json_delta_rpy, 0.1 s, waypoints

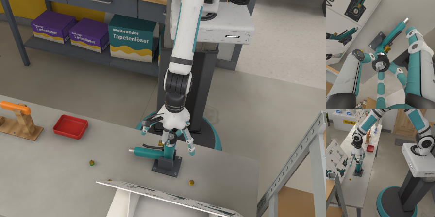R 554 -101 982, 0 0 -100, -91 42 0, 38, tips 0 -26 146, 90 -29 145, 17 22 146, -15 23 145, -90 -29 145. Base. Camera 1163 -165 1779, -68 3 -73, -1 100 6

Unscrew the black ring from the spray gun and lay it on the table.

{"arm": {"position": {"x": 0.3, "y": -0.2, "z": 0.0}, "rotation": {"roll": 0.0, "pitch": 0.0, "yaw": -0.4}, "grip": 0.16, "thumb": {"thumb_x": 0.0, "thumb_y": 21.3, "thumb_z": -11.4}, "index": {"index_x": -0.5, "index_y": 0.1, "index_z": 0.0}, "middle": {"middle_x": -12.7, "middle_y": -17.6, "middle_z": -10.4}, "ring": {"ring_x": 10.0, "ring_y": -17.0, "ring_z": -9.0}, "little": {"little_x": 0.4, "little_y": 0.0, "little_z": 0.5}}, "base": {"forward": 0.0, "left": 0.3, "turn_left": 0.0}}
